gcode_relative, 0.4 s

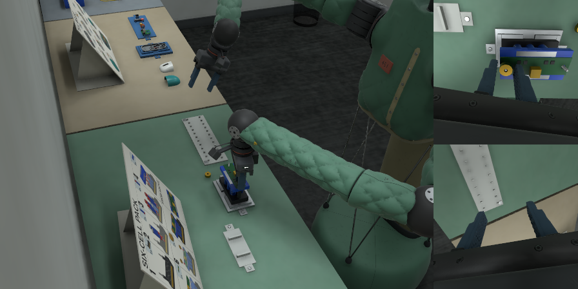R 706 -332 960, 41 -6 -91, 90 -12 42, 64. L 773 72 880, 0 0 -100, -34 -94 0, 27. Base. Camera 1331 958 1886, -36 -68 -64, -89 46 2

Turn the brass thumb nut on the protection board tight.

T2 G91 G1 X-0.3 Y-0.4 Z0.6 A0.0 B-0.2 C46.8 S26.8
